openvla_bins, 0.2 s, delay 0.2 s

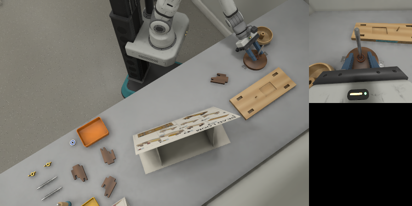R 524 -243 1332, 61 74 28, -71 67 -23, 43. Camera 2078, -6 -38 -93

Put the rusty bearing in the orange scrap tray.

128 128 128 128 128 128 0
